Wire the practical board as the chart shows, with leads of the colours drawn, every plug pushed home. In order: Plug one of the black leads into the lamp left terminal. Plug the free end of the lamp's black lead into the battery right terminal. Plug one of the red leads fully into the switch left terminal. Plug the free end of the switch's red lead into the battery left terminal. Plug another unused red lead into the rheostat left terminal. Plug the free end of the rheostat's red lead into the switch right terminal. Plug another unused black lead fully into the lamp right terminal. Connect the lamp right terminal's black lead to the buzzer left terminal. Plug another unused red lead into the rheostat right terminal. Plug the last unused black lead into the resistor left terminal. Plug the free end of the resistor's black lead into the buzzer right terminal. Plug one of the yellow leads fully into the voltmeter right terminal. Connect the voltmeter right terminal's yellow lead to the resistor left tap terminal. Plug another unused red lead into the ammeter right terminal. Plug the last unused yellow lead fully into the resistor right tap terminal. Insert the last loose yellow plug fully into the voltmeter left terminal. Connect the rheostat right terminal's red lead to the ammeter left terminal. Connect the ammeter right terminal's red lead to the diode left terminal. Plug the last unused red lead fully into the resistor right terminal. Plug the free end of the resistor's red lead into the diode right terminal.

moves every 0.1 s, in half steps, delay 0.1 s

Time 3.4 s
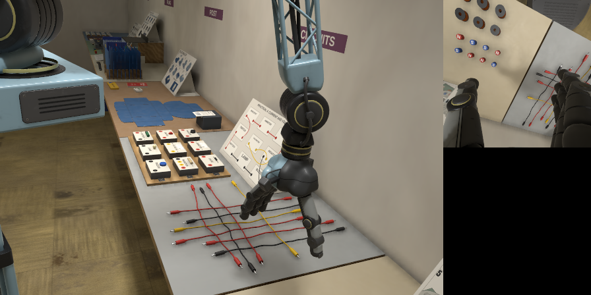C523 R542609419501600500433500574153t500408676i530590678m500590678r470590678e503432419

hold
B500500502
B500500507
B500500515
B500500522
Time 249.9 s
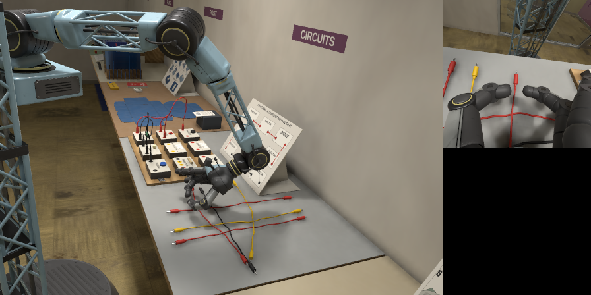C523 R482658517422560483468485594020t500477658i530624658m500521660r470625656e472522510

R500508500
R500502500500500500500
hold
hold
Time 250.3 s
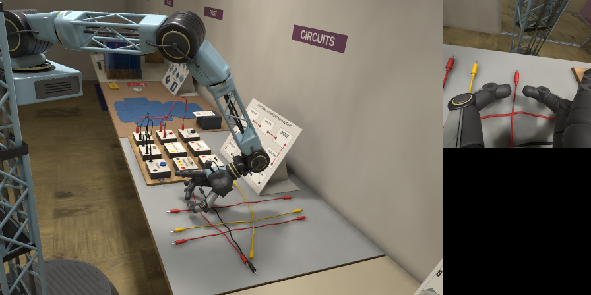C523 R482659517422560483468485594020t500477658i530624658m500521660r470625656e472523510

R491504498
R480508496500502500500
R467516493500504500500
R461522491500504500500
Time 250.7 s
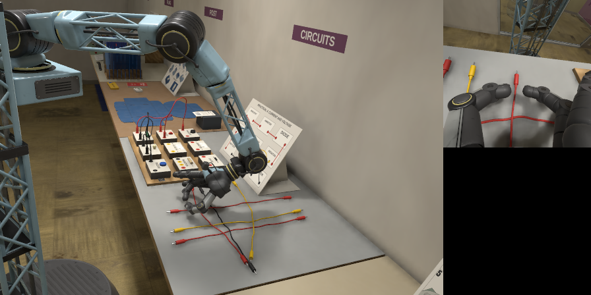C523 R478661516422560484469485594020t500477658i530624658m500521660r470625656e472523509

R464528491500504500500
R474528494
R487522497
R496514499
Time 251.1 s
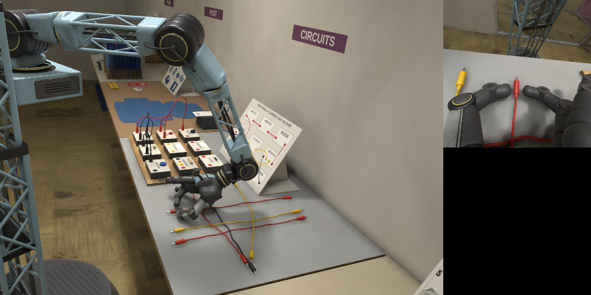C523 R472666515422560485471485595020t500477658i530624658m500521660r470625656e471525507

hold
R499506502
hold
hold
Rt500503501m500497500
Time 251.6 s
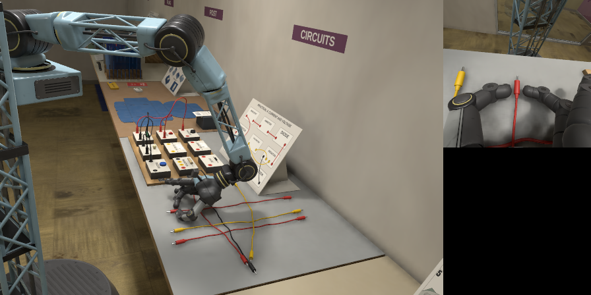C523 R472667515422561485471486595020t500478657i530624658m500521660r470625656e471525508

Rt500504501m500495500
Rm500495500
Rt500504500m500495500
Rt500504500m500495500
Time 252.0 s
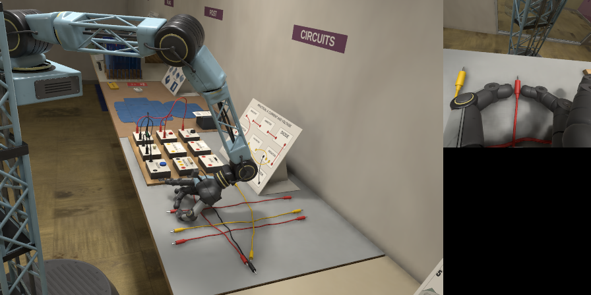C523 R473667515422561485471486595012t500481658i530624658m500515660r470625656e471525508

Rt500504500m500495500
Rt500504500m500495500
Rt500504500m500495500
Rt500499500m500499500
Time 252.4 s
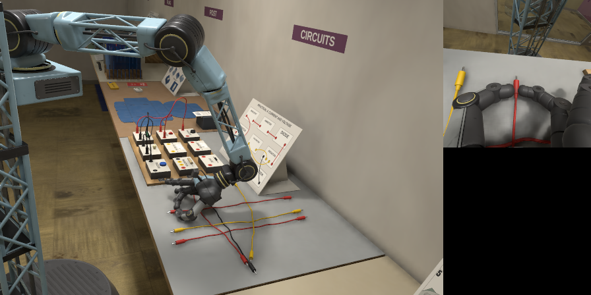C523 R473667515422561485471486595005t500483658i530624658m500511661r470625656e471525508

Rt500505497i500499501m500490494r500496503
Rt500511493i500495504m500481487r500493506
R499504502t500516490i500491507m500475482r500493506
Ri500492507r500492506
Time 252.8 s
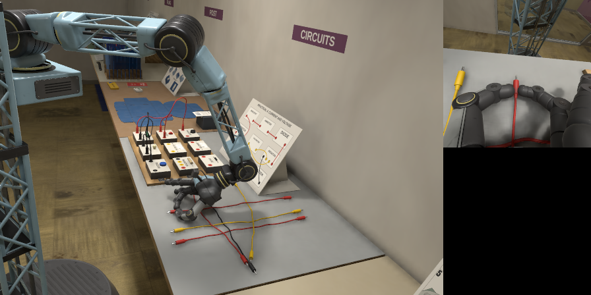C523 R473667515422561485471486595004t500483658i530619662m500511660r470622659e471525507

Rt500517490i500492506m500474482r500492506
Ri500492506r500492506
Ri500492505r500492506
Ri500492505m500474481
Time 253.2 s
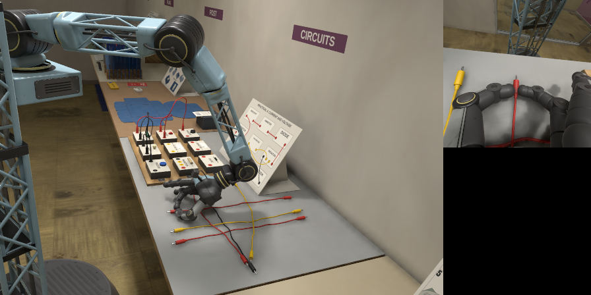C523 R473667515422561486471485595004t500484658i530609669m500511661r470619661e471526507

R499502502
R499496502i500493504r500492506
R500484500497502500500
R500470497494504498500r500492505
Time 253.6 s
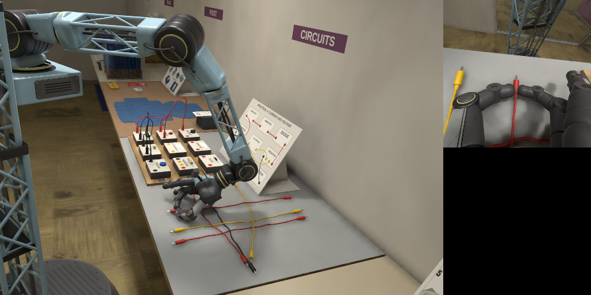C523 R473665515422561486472485595004t500484658i530602674m500511661r470614665e471524507

R503452497493506496500t500515491i500497501m500476483r500492505
R503438500493508496500t500512493i500496502m500480487r500492505e491440492
R506424499491514498500t500508495i500495502m500486491r500492505e486434486
R508412496489520501500i500495502m500487492r500492505e483432483
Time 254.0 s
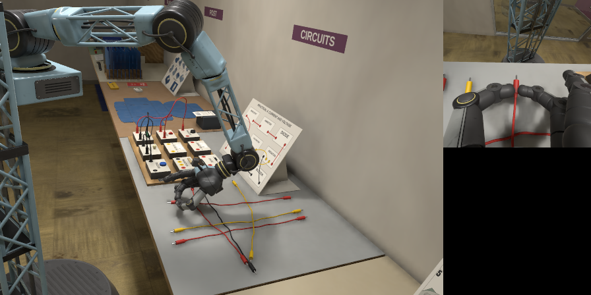C523 R473653515423562488478491597004t500484658i530597676m500511661r470604671e469512505

R511402496489528504500t500510494i500497501m500484490r500491504
R514398496490536510500t500511493m500482488r500492504
R514398496491544514500t500513492m500479486
R518400497495550519500t500514491m500477484r500498501
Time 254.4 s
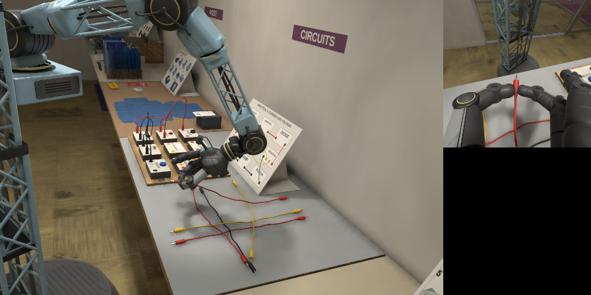C523 R476632514419558503502498600004t500484658i530594677m500511661r470595676e465499500

R519402495499556523500t500516490m500475482
R521406497504560527500m500474481
R523410498511562527500
R526414500515562528500
